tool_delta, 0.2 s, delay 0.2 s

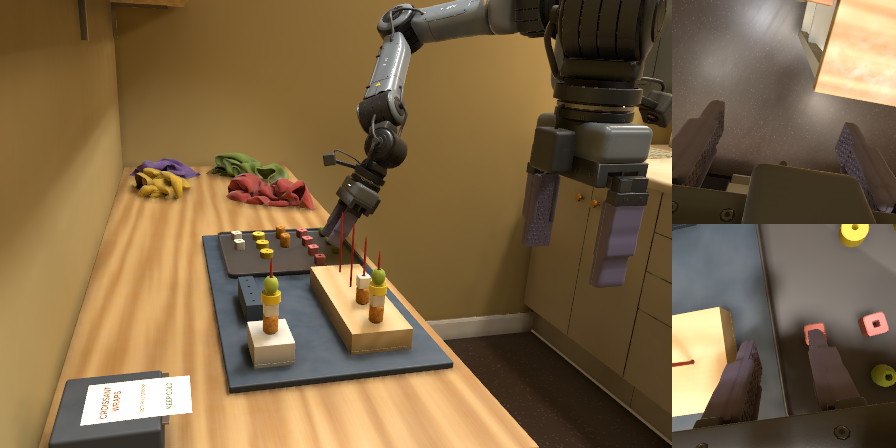R 10 381 1142, -48 87 -13, -27 0 96, 40. L 226 178 514, 0 100 0, -27 0 96, 94. Base. Camera 471, 1 30 95, 100 -4 0

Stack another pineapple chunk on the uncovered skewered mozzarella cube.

R563558547500500500500 L500500500500500500500 B500500500
